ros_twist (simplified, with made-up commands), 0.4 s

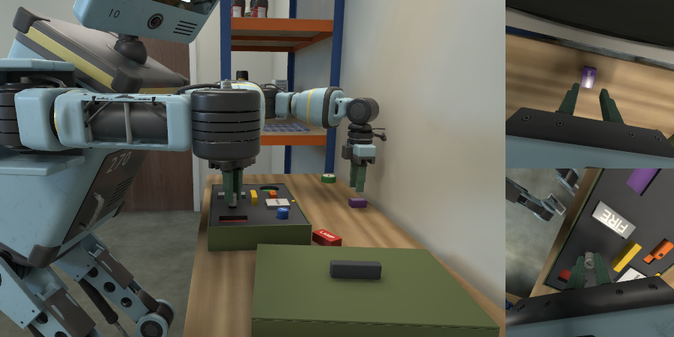R 360 7 81, 0 0 -100, 55 83 0, 17. L 679 203 65, 0 0 -100, 18 -98 0, 38. Base. Camera 499 -786 341, -11 97 -23, 99 12 1

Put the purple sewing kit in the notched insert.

right_twist: {linear: {x: 0.000, y: 0.000, z: 0.000}, angular: {x: 0.00, y: 0.00, z: 0.00}}
right_gripper: {position: 0.015}
left_twist: {linear: {x: 0.015, y: 0.018, z: -0.038}, angular: {x: 0.00, y: 0.00, z: 0.05}}
left_gripper: {position: 0.038}
cmd_vel: {linear: {x: 0.000, y: 0.000}, angular: {z: 0.000}}
